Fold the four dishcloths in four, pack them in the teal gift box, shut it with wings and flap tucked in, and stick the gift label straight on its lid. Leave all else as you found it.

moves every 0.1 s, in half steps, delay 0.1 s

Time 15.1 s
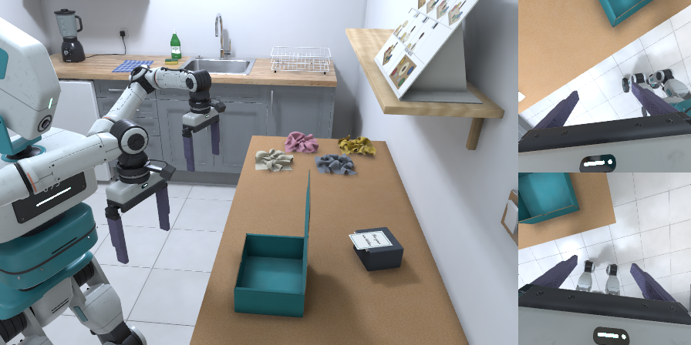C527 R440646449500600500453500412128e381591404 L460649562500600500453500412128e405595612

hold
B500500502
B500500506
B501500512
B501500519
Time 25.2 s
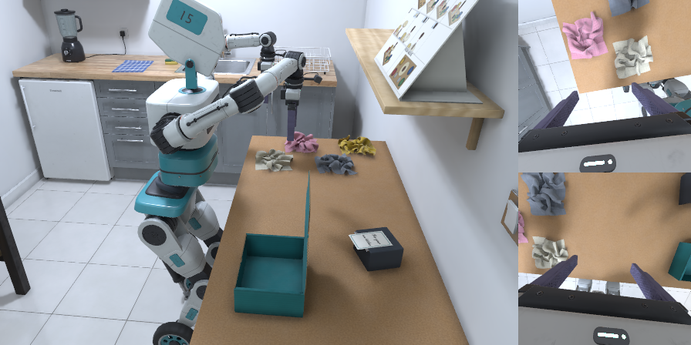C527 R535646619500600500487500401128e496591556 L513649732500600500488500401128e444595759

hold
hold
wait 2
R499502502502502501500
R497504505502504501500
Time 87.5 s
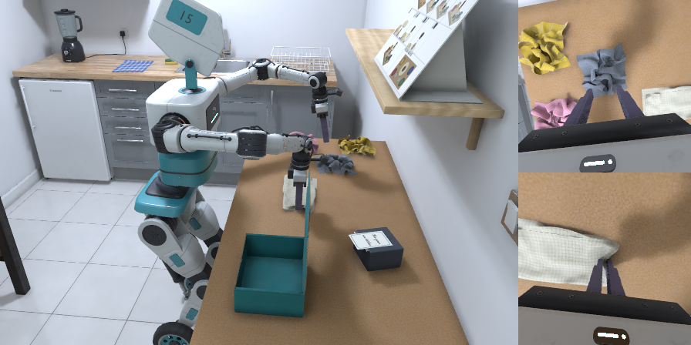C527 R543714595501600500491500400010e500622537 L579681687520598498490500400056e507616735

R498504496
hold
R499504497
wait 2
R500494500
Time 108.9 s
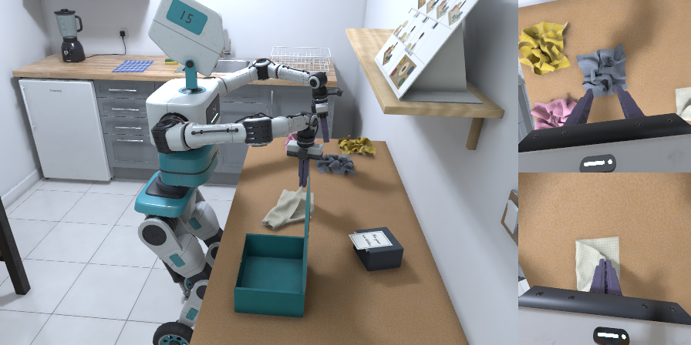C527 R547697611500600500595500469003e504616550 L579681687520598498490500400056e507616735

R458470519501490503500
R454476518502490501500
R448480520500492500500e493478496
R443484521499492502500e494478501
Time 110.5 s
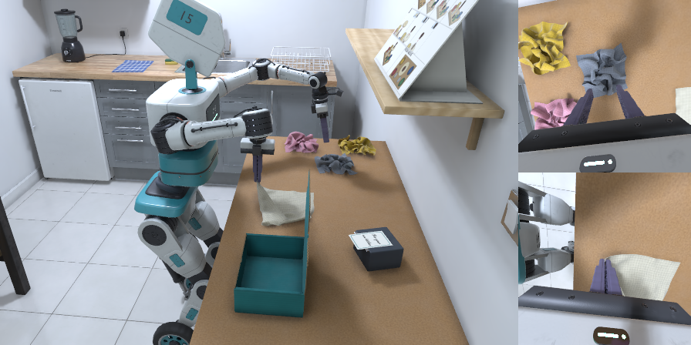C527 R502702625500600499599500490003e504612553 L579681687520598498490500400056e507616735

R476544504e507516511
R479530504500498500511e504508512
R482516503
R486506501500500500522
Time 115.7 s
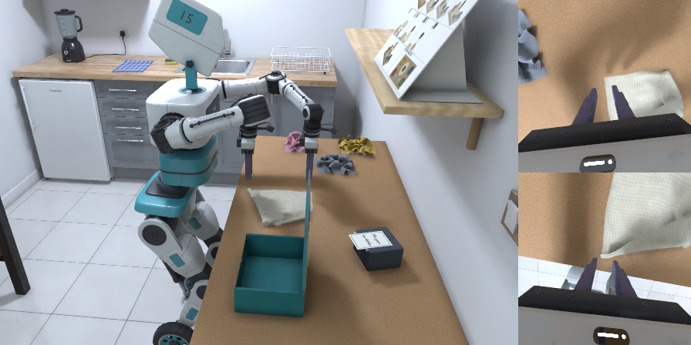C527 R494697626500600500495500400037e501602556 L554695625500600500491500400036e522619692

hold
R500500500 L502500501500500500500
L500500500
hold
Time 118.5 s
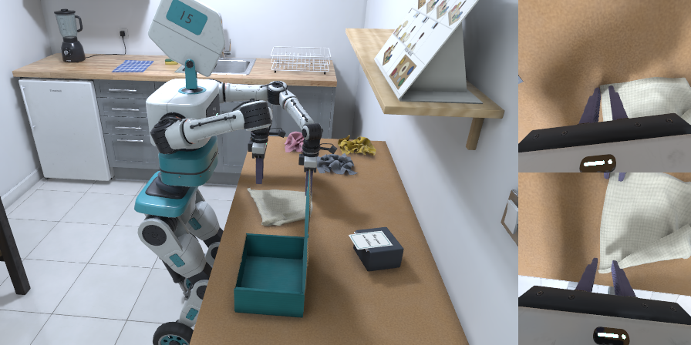C527 R505701625500600500491500400034e503606555 L554714622500600500491500400021e523629688

R503508499
R503508499 L500504500500500500495
R503510499
R500512500 L498504499500500500496
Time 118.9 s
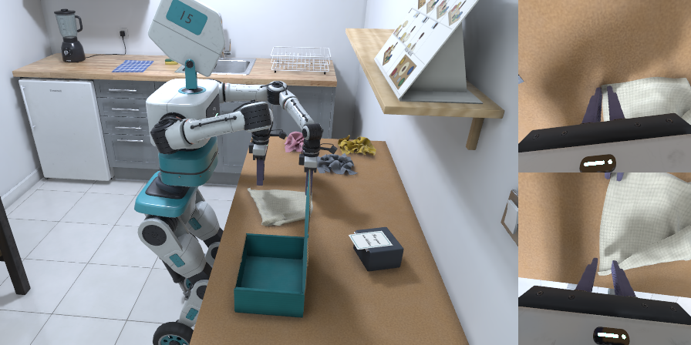C527 R506703625500600500491500400034e503607555 L555714622500600500491500400014e523629688

R500514500
R500516500 L498504499500500500496
R500518500
R500518500
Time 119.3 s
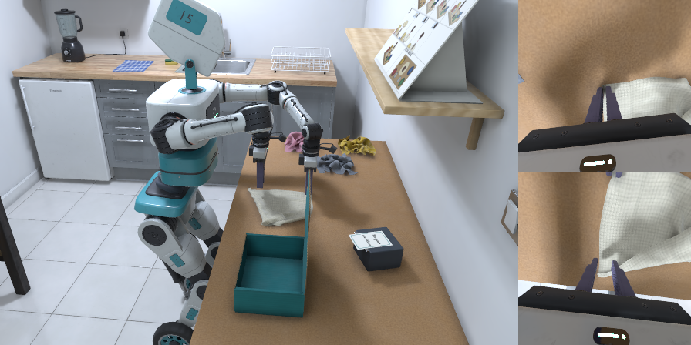C527 R506706625500600500491500400034e504609556 L555714622500600500491500400008e523629688

R500516500
R500514500
R500512500 L498504499
R500510500
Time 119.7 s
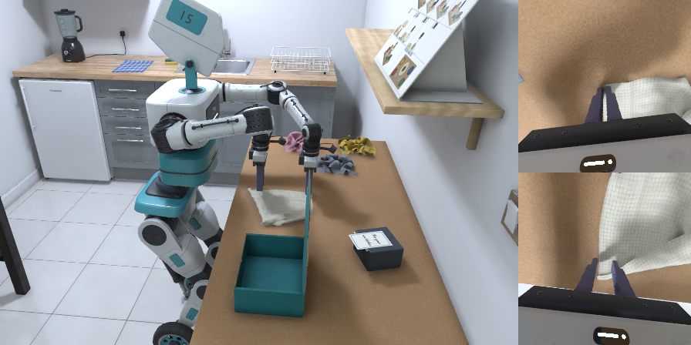C527 R506710625500600500491500400034e504611556 L555714622500600500491500400008e523629688

hold
hold
hold
R500506500
R498512499
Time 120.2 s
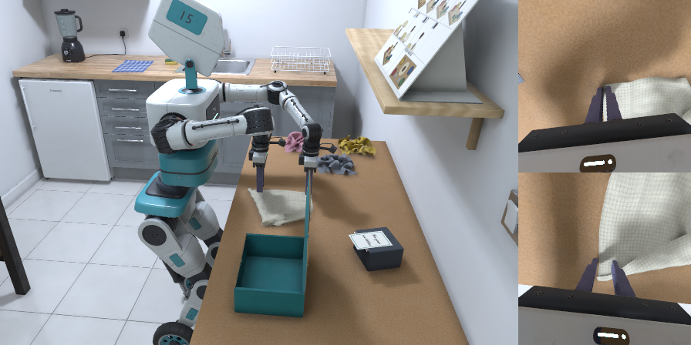C527 R506711625500600500491500400034e505612556 L555713622500600500491500400008e523629688

R494514499
R490512501
R487508502
R486504501
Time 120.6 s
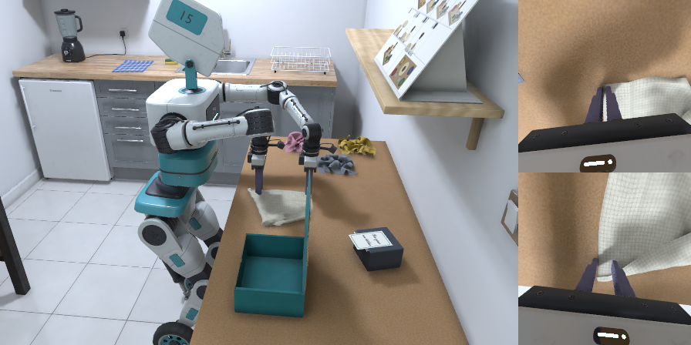C527 R504713625500600500491500400034e505613557 L555713622500600500491500400008e523629688

R483500501e500494504
R479500504e499490509
R477500503
R480500502
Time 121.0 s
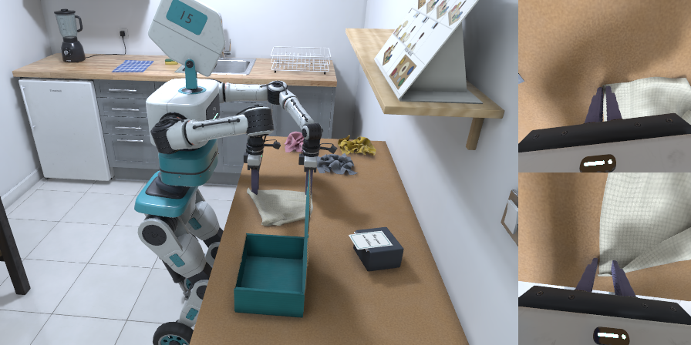C527 R500714625500600500491500400034e505612558 L555713622500600500491500400008e523629688

R480500502
R480500502
R482500503
R482500503
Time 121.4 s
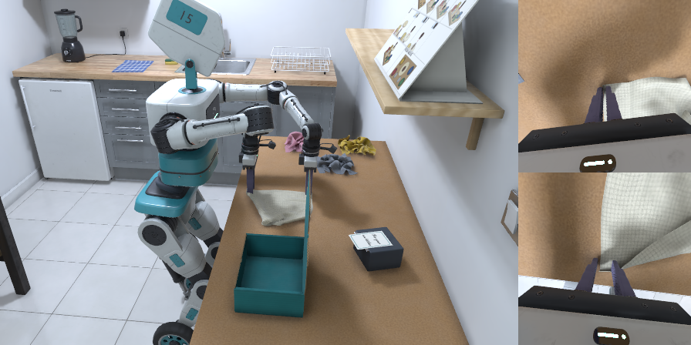C527 R496713626500600500491500400034e505611559 L555713622500600500491500400008e523629688

R485502502
R488502500
hold
hold
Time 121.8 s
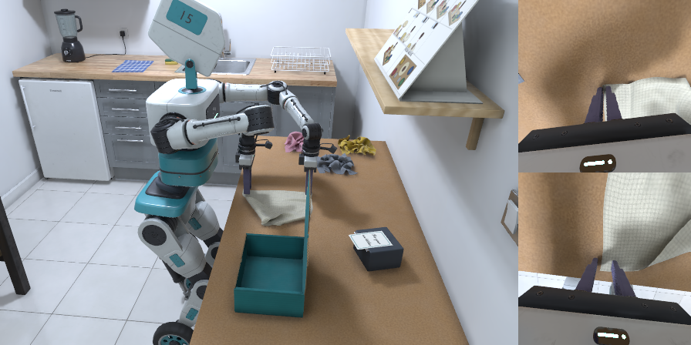C527 R493714626500600500491500400034e505611561 L555713622500600500491500400008e523629688

R500500500
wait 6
R500502500
R498504499
R498504499
R498506499500500500497
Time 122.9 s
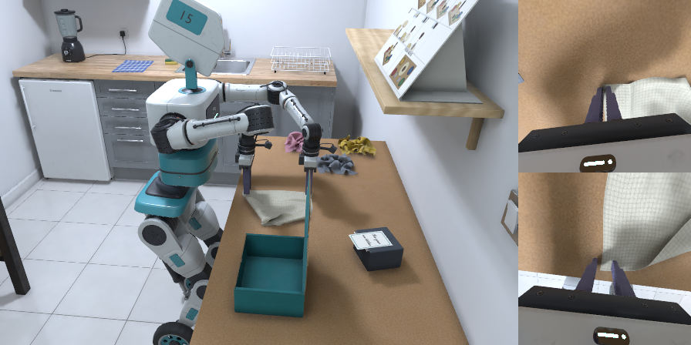C527 R492714626500600500491500400034e505611561 L555713622500600500491500400008e523629688

hold
R499506502500500500494
R498506503
R500506504
R500506507502500501496
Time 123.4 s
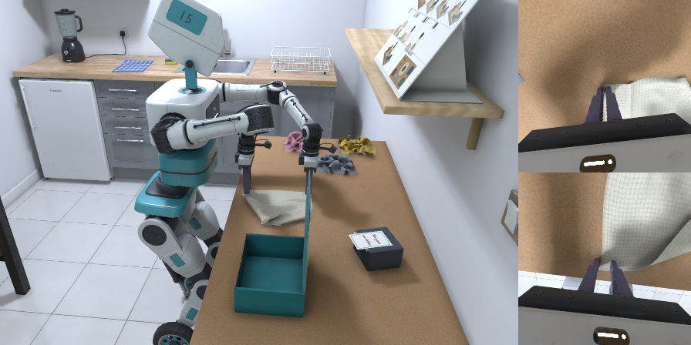C527 R492714626500600499491499400029e505611561 L555713622500600500491500400008e523629688

R500506507502500501492
R500506507
R500506507503500499496
hold
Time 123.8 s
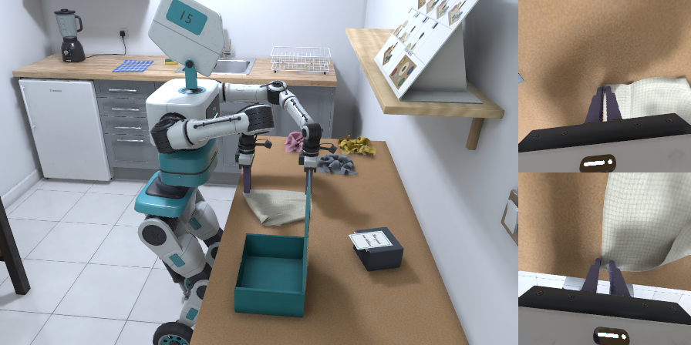C527 R492714627500600499491499400018e505612562 L555713622500600500491500400008e523629688

R499506506502500501495
R500506507
R500506507502500501496
R500506507
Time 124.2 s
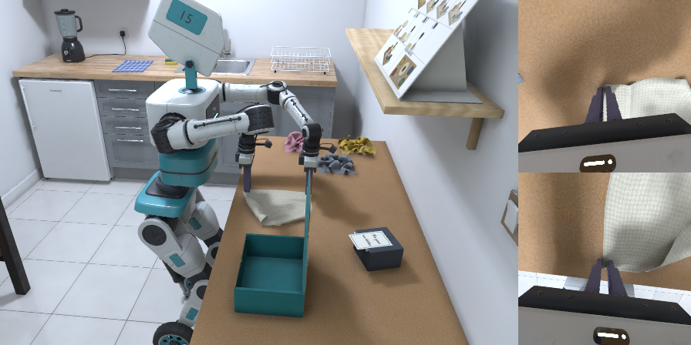C527 R493714628500600499491499400012e505612563 L555713622500600500491500400008e523629688

R499506506503500499496
R499506506
R499506506
hold
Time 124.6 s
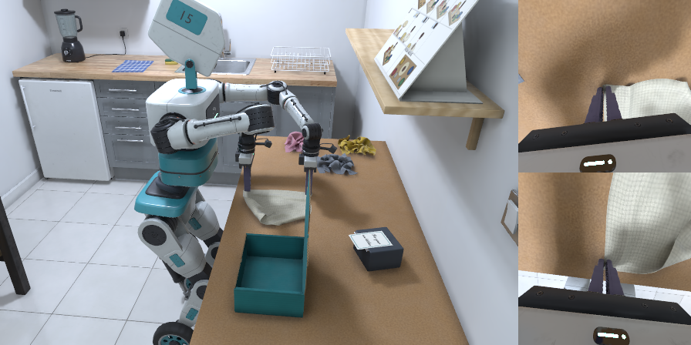C527 R493714629501600500491500400007e506612563 L554713622500600500491500400008e523629688

R500504504
hold
R498504503502500501495
R499504502
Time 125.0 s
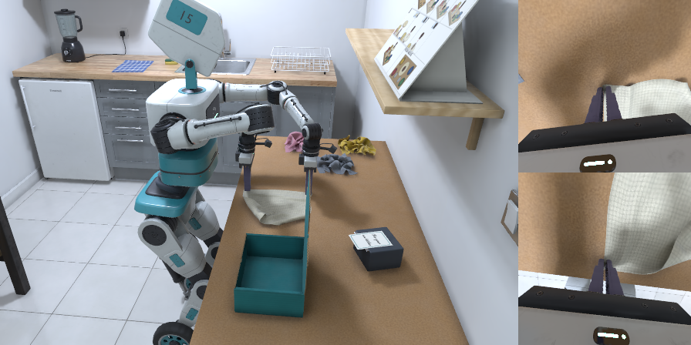C527 R493714629500600500491500400007e506612564 L554713622500600500491500400008e523629688

hold
hold
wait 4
R499500502 L498500499
R499494502 L498496499
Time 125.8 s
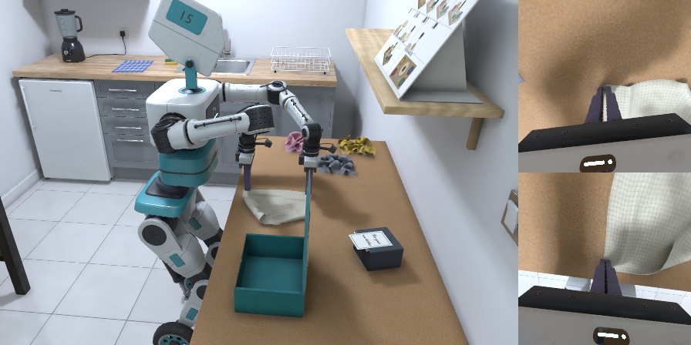C527 R493714629500600500491500400002e506612564 L554713622500600500491500400008e523629688

R500488500 L497490501
R503486499 L497484501500500500495
R503484499 L497482501
R503484499 L500484500
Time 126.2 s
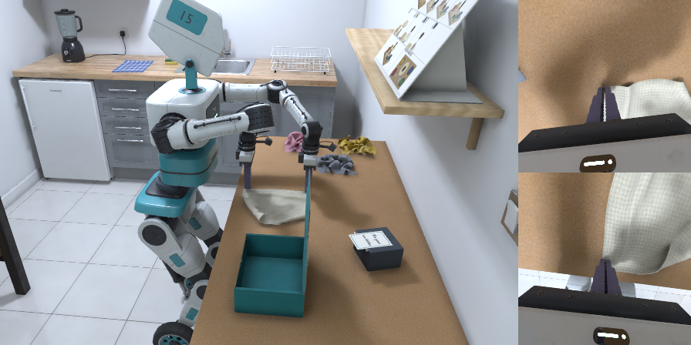C527 R493711629500600501491501400002e505611563 L554711622500600500491500400006e523628689

R502488501 L500488500
R502492501 L500492500
hold
hold
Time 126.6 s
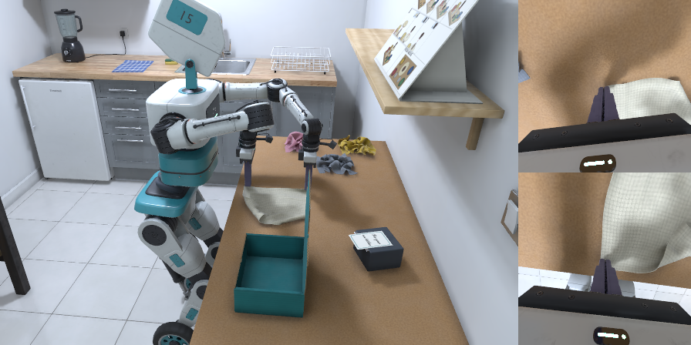C527 R493709630500600501491501400002e505610562 L554708622500600500491500400002e523626689

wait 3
R500486500 L499486502
R500468500e492478498 L501468503
R502454501e490470494 L502454504
R501446503 L502446504
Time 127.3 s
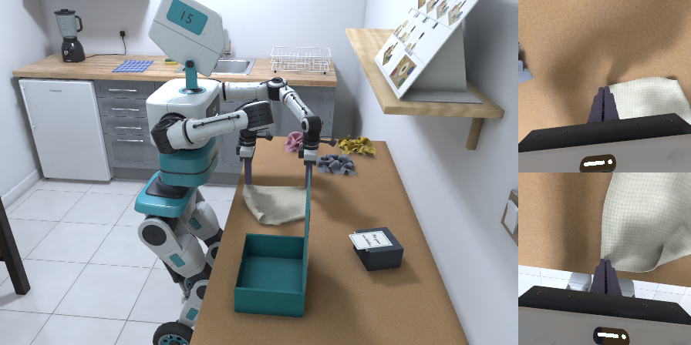C527 R493705630500600501491501400002e504607561 L554705623500600500491500400002e523625690

R503440502 L503440507e495464509
R502436504 L505434508e494462506
R504434505 L505434510e494466506
R504436505 L505436510
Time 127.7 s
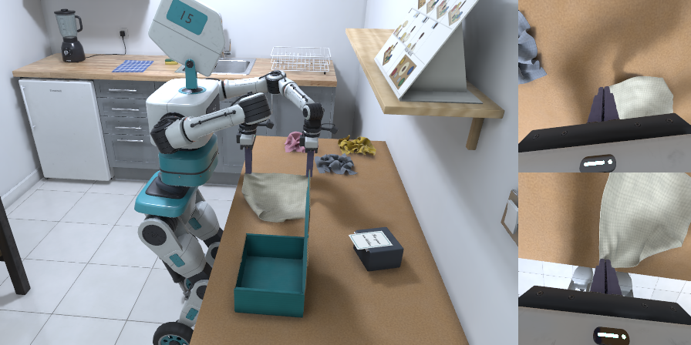C527 R494692630500600501491501400002e501601559 L555692624500600500491500400002e522618691

R505436508 L504436512
R505434510 L505434515
R507432516 L507432519
R506430520 L508430521
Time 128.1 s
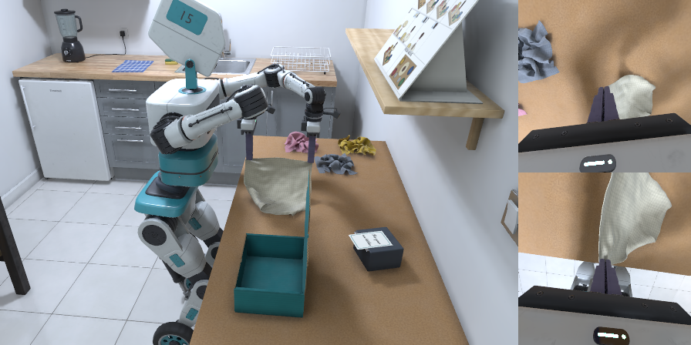C527 R495678632500600501491501400002e499595558 L556678626500600500491500400002e521611693

R508430526e486470522 L508428526e489464510
R508430529e486470527 L507430528e488464509
R507434530e487474529 L508434529e489470510
R507442530 L508442529e490476508
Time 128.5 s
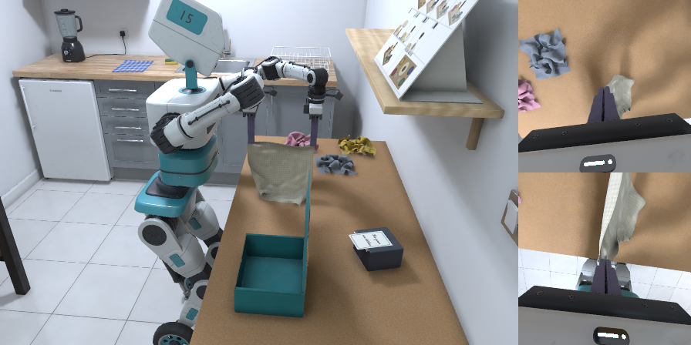C527 R497662637500600500491500400002e496589562 L557662632500600500491500400002e518604695

R507452530 L508450529
R507460530 L508460529
R509468531 L507470530
R509476531 L506476532
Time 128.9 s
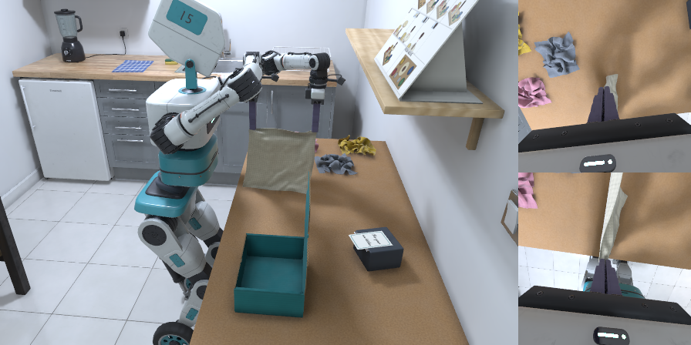C527 R498651644500600500491500400002e494586568 L559651638500600500491500400002e516600698

R507480535 L507478535
R507482535 L509480536
R507484535 L507484535
R506486532 L506488532
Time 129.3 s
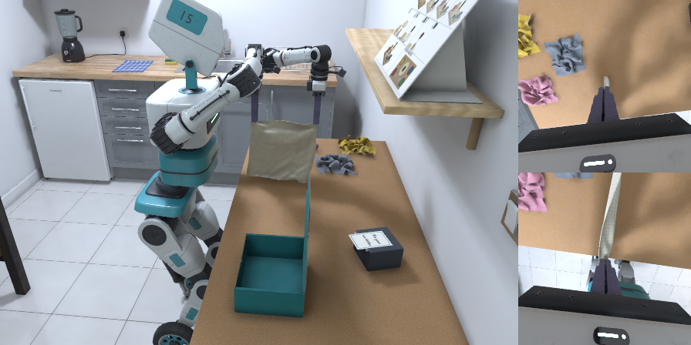C527 R500646651500600500491500400002e493585576 L561646646500600500491500400002e515598702

R504490524 L504490524
R504494517500500500500 L504494517
R502496508 L502498508
R501500503
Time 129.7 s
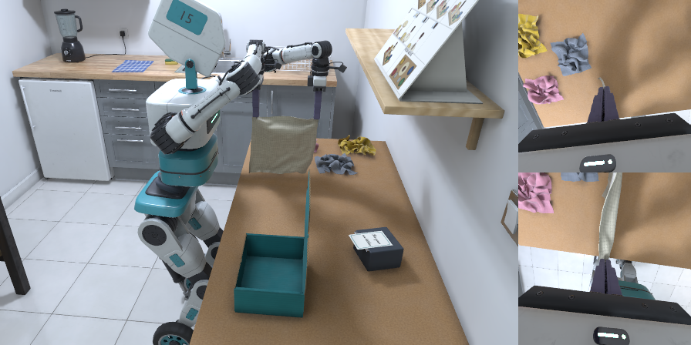C527 R501643657500600500491500400002e492585582 L562643651500600500491500400002e514598705

R500500500
hold
hold
hold
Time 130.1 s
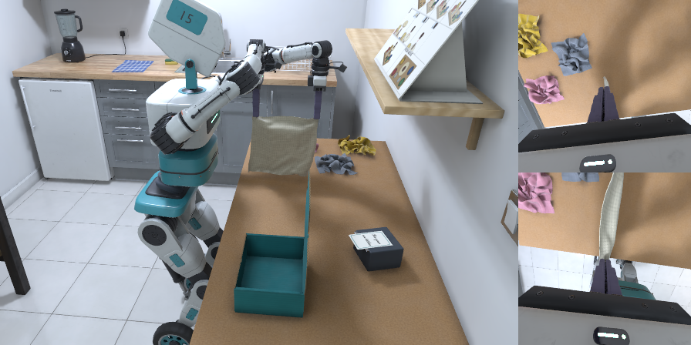C527 R501643657500600500491500400002e492585583 L562643651500600500491500400002e514598705

hold
hold
hold
hold
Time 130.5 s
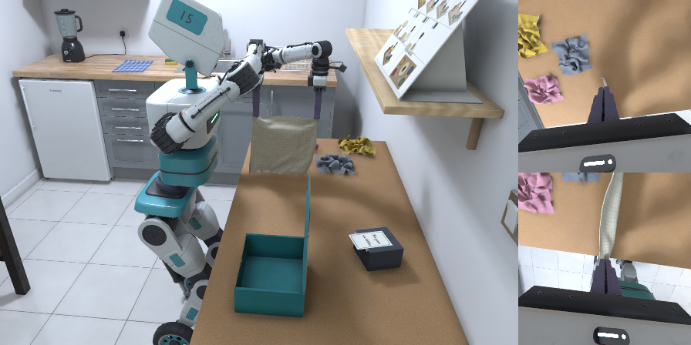C527 R501643657500600500491500400002e492585583 L562644651500600500491500400002e514598705

hold
hold
hold
hold
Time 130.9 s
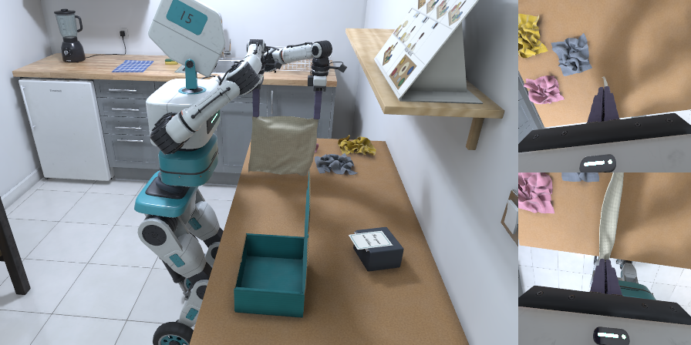C527 R501643657500600500491500400002e492585583 L562644651500600500491500400002e514598705

hold
hold
hold
hold
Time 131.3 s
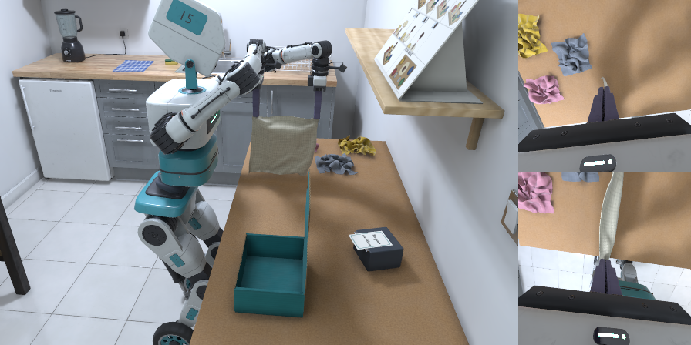C527 R501643657500600500491500400002e492585583 L562644651500600500491500400002e514598705

hold
hold
R500506500 L498506499
R499514497 L499512497
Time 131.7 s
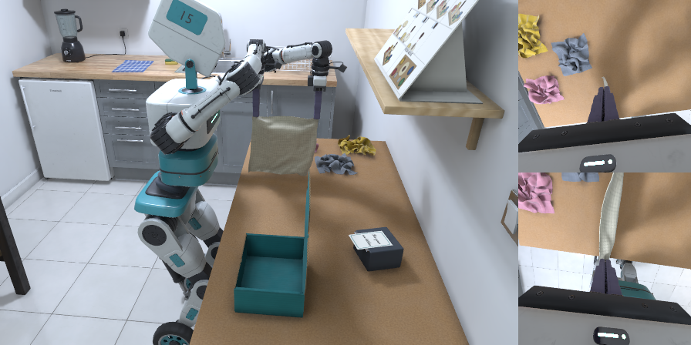C527 R501643657500600500491500400002e492585583 L562644651500600500491500400002e514598705

R499520494 L500520496
R500526493e504502490 L500526493e502504501
R501530491 L499530490
R498530487 L498528487
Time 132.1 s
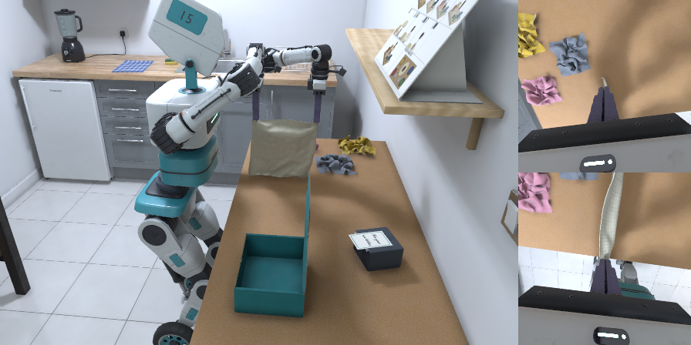C527 R501648656500600500491500400002e493586581 L562648650500600500491500400002e515599706

R499532483 L499532486
R498532480 L498534480
R497536475 L498536473
R497538470 L498538468
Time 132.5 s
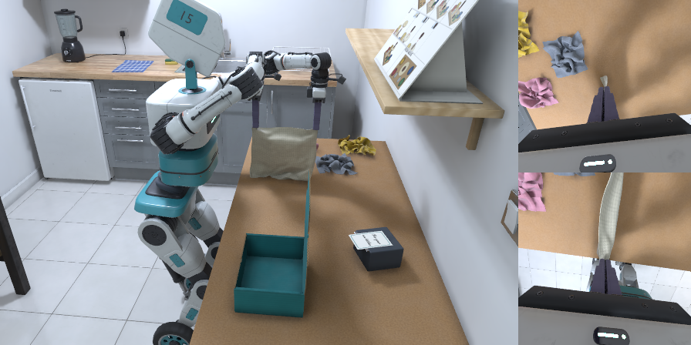C527 R500655652500600500491500400002e495588577 L561655647500600500491500400002e516602705

R498538466 L498538466
R496538465 L496538465
R495538462 L495538462
R496538460e503506464 L496540460e507512474
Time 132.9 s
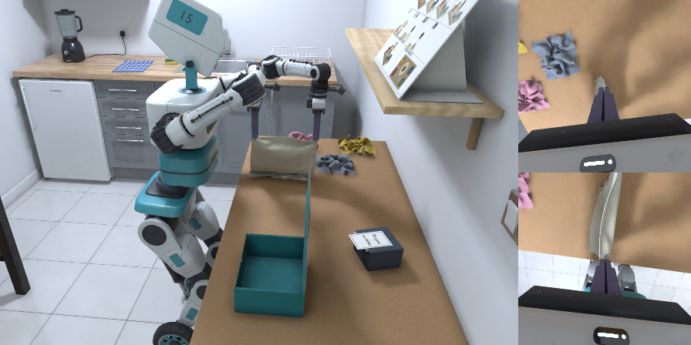C527 R500663645500600501491501400002e497591570 L561663640500600500491500400002e518606701

R497540458 L497540458e506510471
R496540457 L497540458
R496540457 L496540460
R496540460 L495540459
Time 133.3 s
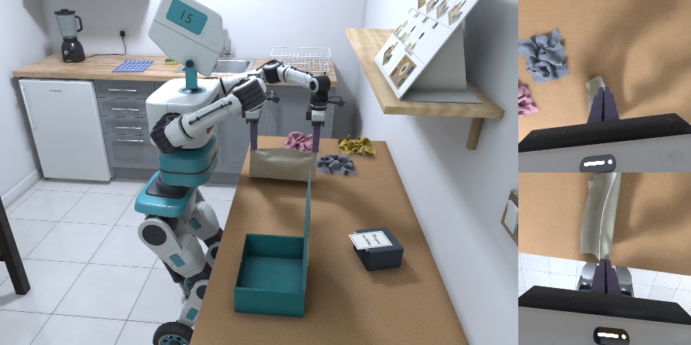C527 R499672636500600500491500400002e498593562 L560672631500600500491500400002e520609694

R496540460 L496542457
R496542457 L497544458
R495546455 L497546456
R495548455 L495548455
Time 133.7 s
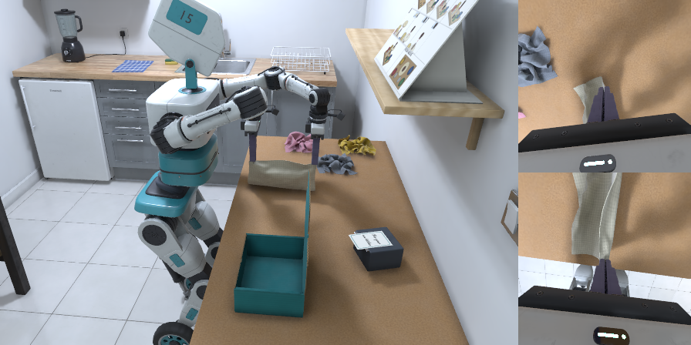C527 R498681627500600500491500400002e499597554 L559681622500600500491500400002e521614686

R497548456 L497548456
R496546457 L496546457
R495542462e496514472 L495542462e495518462
R498536466e495510478 L498536466
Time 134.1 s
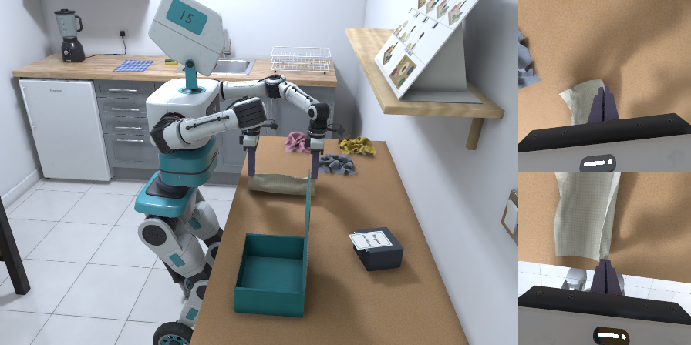C527 R497692617500600501491501400002e498602545 L558692612500600500491500400002e521620677

R498528473 L498528473
R497520482 L499520483
R500510493 L500508493
R499502497 L499502497
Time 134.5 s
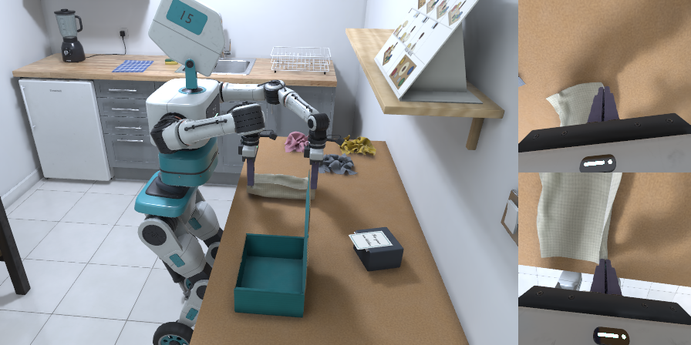C527 R497698611500600500491500400002e498604541 L557698606500600500491500400002e520623671

hold
hold
hold
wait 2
R500492500 L501492498
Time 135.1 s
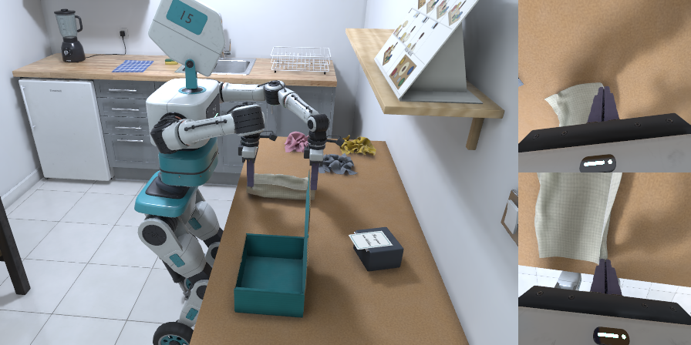C527 R496698611500600500491500400002e497604541 L557698606500600500491500400002e520623671

R499482497 L500482496
R499474494 L499472494
R499468494 L499468494
R499466494 L500468496
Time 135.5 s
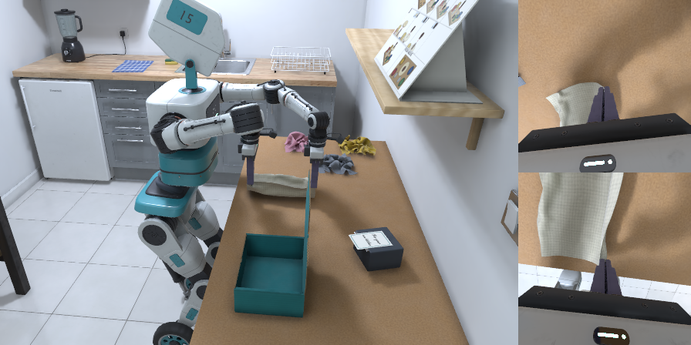C527 R496695611500600500491500400002e496603539 L557695605500600500491500400002e520622670

R499468497 L499468497
R499468497 L501466498
R500466500 L500466500
R500466500 L500466500
